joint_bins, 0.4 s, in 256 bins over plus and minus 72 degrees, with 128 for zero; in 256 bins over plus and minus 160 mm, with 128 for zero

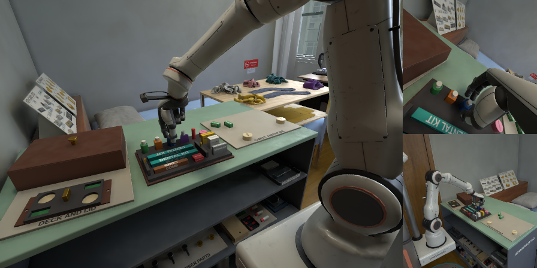R joints -20 10 112 -40 29 41, 642 176 58, 2 0 -100, 100 -4 2, 38, tips 22 37 177, 33 96 178, 9 96 178, -14 57 89, -30 55 80. Torso joints 413. Base. Camera -72 372 419, 81 -38 -44, -44 -90 -5

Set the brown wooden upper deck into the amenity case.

124 121 123 148 135 96 61 128 132 128 128 126 128 128 125 128 128 128 131 128 129 129 128 128 128 128
